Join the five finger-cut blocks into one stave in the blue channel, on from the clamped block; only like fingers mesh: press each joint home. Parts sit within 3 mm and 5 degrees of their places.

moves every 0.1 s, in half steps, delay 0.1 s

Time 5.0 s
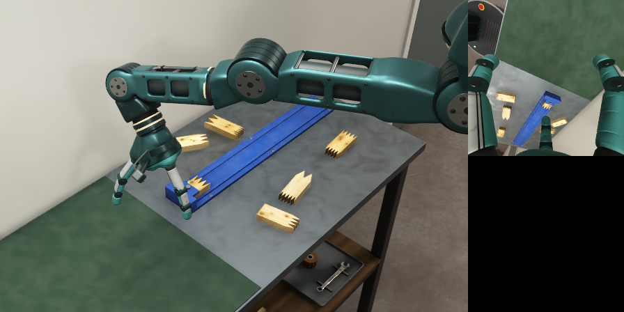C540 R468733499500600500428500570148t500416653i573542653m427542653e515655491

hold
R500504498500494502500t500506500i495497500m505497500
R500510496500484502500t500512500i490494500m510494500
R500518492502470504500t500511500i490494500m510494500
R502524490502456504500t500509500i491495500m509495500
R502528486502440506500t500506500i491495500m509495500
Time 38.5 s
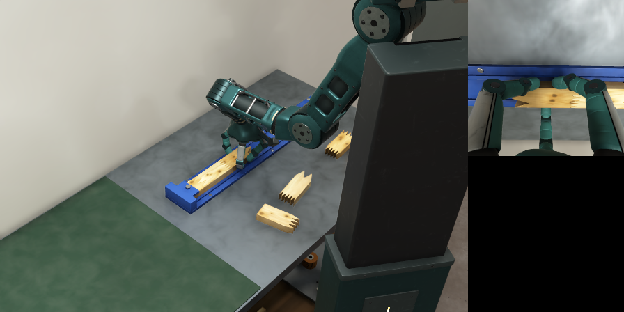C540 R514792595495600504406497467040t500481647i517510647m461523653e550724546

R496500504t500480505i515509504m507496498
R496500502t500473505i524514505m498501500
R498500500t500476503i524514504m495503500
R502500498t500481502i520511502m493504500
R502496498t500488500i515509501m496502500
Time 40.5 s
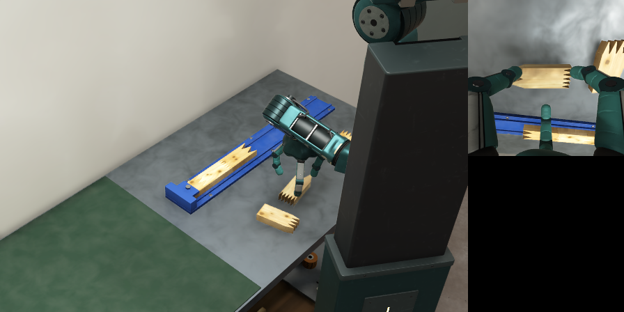C540 R549786569500600501411500454084t500450653i543525653m457525653e585729518

R504504496498500498500
R500500500
hold
R500502500
R500508500
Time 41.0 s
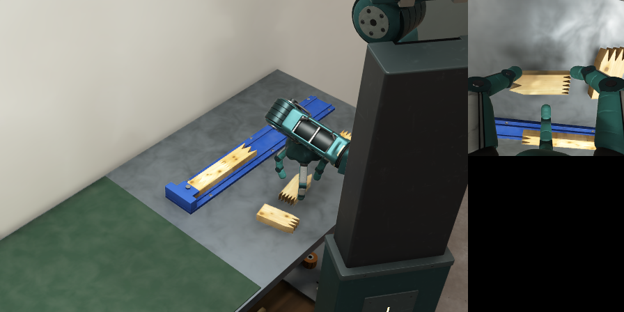C540 R550786568500600500411500454084t500450653i543525653m457525653e585728518

R498518500
R498526502502500502500
R500528502t500503500i498499500m502499500
R502524500t500508500i493496500m507496500
R500516500t500512500i490494500m510494500
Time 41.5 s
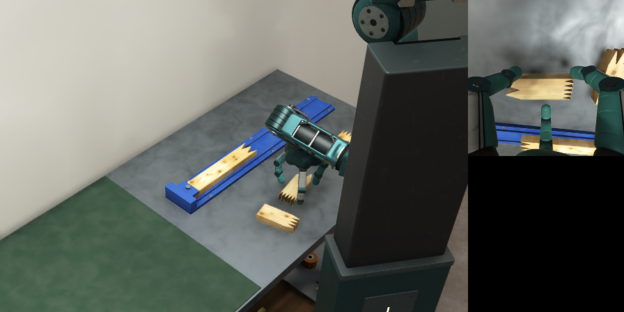C540 R550792568500600500411500454081t500452653i542525653m458524653e585728518

Rt500512500i489494500m510494500
Rt500504500i496498500m503498500
R500500500t500507498i491495498m509495498
Rt500514495i482490493m519489493
Rt500521492i474485489m528484488
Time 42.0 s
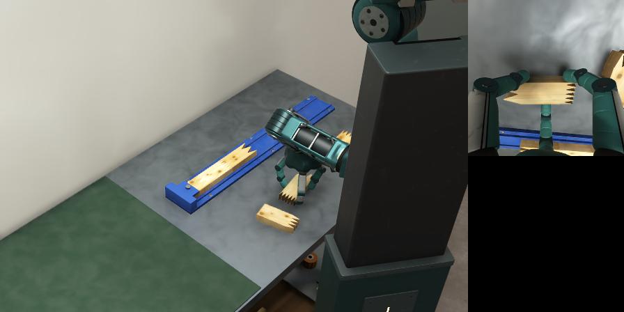C540 R550793568500600501411500454058t500464652i531518652m466520653e585729518

hold
hold
Rt500511496i484491493m528484489
Rt500509497i488493494m527485490
Rt500508497i490494495m526485491
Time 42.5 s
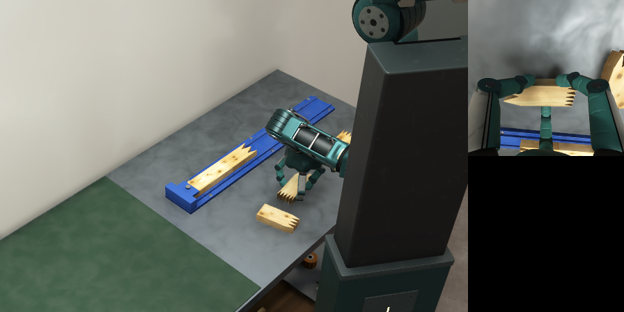C540 R550793568500600501411500454047t500472650i522513649m464521652e585729518

R500498500t500507498i491495496m525486492
R496490506502508504500m524486492
R492480516504518510500t500506498i492495497
R488472524506532518500
R486466530508544524500i492496497m523487493
R484462536510556530500
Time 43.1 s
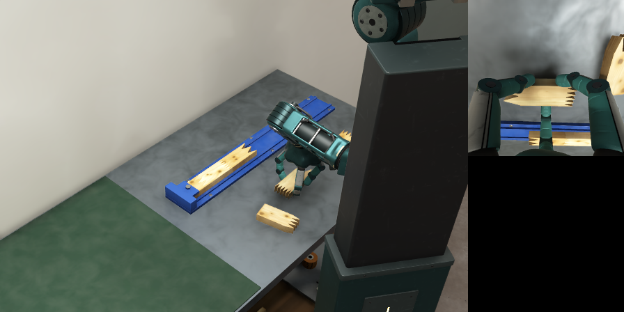C540 R548789572491599505405493470048t500472650i522513649m464521653e584729518

R482462540512566534500t500505498i493496497m522487493
R480464544512570536500
R478468548512570536500
R476472552512572534500
R476474554510574534500
